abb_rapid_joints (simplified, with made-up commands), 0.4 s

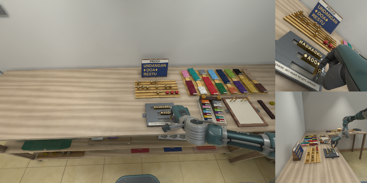R joints 40 74 -84 133 -3 -60 91, 411 -212 59, 20 0 -98, 98 -2 20, 5, tips 15 33 124, 16 61 125, 7 45 62, -10 42 56, -22 41 51. Torso joints 736. Base. Camera 128 -9 651, 62 -3 -78, -5 -100 0
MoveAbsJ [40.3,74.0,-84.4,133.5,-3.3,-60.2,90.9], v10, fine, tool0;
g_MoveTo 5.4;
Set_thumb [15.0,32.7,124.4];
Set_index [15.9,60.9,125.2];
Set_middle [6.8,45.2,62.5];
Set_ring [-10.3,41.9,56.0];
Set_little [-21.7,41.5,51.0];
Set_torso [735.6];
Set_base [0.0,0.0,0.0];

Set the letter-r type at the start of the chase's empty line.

MoveAbsJ [41.2,73.2,-87.5,131.5,-5.7,-59.2,93.0], v40, fine, tool0;
g_MoveTo 0.0;
Set_thumb [16.3,43.9,120.6];
Set_index [17.5,50.0,121.6];
Set_middle [6.7,44.7,62.7];
Set_ring [-10.1,41.7,56.1];
Set_little [-21.1,41.0,51.4];
